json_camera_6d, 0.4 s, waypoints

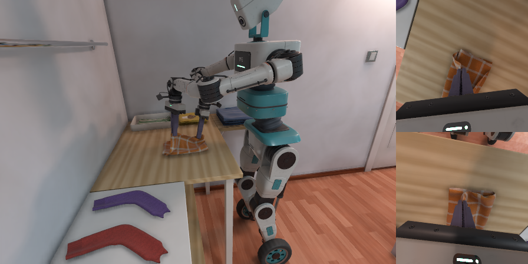R 4 22 1194, -17 93 32, 12 34 -93, 3. L -126 7 1090, -7 95 32, -62 -29 73, 3. Base. Camera 1322, -6 -92 -40
{"right": {"position": [0.004, 0.022, 1.194], "rotation": [0.977, 0.122, 0.173, 0.122, 0.344, -0.931], "gripper": 0.003}, "left": {"position": [-0.126, 0.007, 1.090], "rotation": [-0.785, 0.147, -0.602, -0.616, -0.288, 0.733], "gripper": 0.003}, "base": [0.000, 0.000, 0.000]}

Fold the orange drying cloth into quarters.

{"right": {"position": [0.005, 0.022, 1.194], "rotation": [0.977, 0.122, 0.172, 0.122, 0.342, -0.932], "gripper": 0.000}, "left": {"position": [-0.148, 0.008, 1.125], "rotation": [-0.899, 0.019, -0.437, -0.416, -0.342, 0.842], "gripper": 0.006}, "base": [0.000, 0.000, 0.000]}
